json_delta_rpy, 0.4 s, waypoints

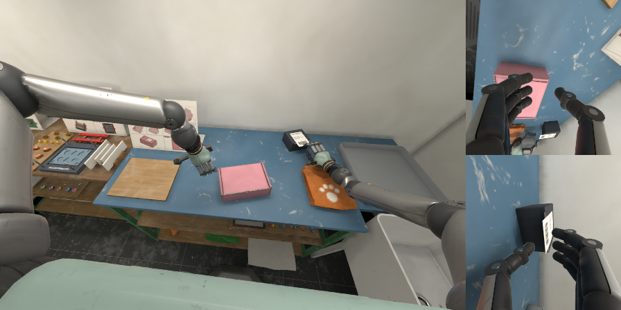R 767 -347 902, 91 32 -25, 24 7 97, 29, tips 0 -24 145, 23 23 147, 0 23 147, -23 23 147. L 537 161 991, 25 -14 -96, 90 41 17, 37, tips 0 28 145, 23 -26 147, 0 -26 147, -23 -26 147. Base. Head 6 49. Camera 133 7 1538, 65 7 -76, 10 -99 0

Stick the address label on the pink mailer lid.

{"right": {"position": {"x": 24.0, "y": 8.2, "z": -2.9}, "grip": 0.16, "thumb": {"thumb_x": 0.0, "thumb_y": 0.4, "thumb_z": 0.9}, "index": {"index_x": 0.0, "index_y": -2.1, "index_z": -0.1}, "middle": {"middle_x": 0.0, "middle_y": -2.1, "middle_z": -0.1}, "ring": {"ring_x": 0.0, "ring_y": -2.1, "ring_z": -0.1}}, "left": {"position": {"x": 0.5, "y": 0.2, "z": -0.4}, "thumb": {"thumb_x": 0.0, "thumb_y": -0.2, "thumb_z": -0.6}, "index": {"index_x": 0.0, "index_y": -0.4, "index_z": 0.1}, "middle": {"middle_x": 0.0, "middle_y": -0.3, "middle_z": 0.1}, "ring": {"ring_x": 0.0, "ring_y": -0.4, "ring_z": 0.1}}, "head": {"pan": 0.1, "tilt": 0.0}}
